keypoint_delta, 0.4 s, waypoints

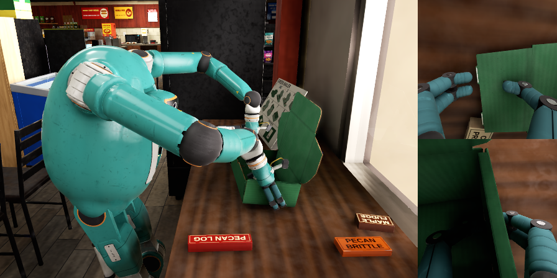R 213 515 895, 46 88 -4, -4 -2 -100, 6, tips 0 -10 128, 12 13 130, -12 14 130. L 175 509 1295, 0 100 -10, -3 -10 -99, 45, tips 0 32 129, 12 -31 131, -12 -30 131. Base. Camera 527, 0 32 95, 100 1 0

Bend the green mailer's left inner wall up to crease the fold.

R508501497479508502480510514t500502500i500496499m500495498 L499504500501499495501500504t500500500i500500500m500500500 B500500499
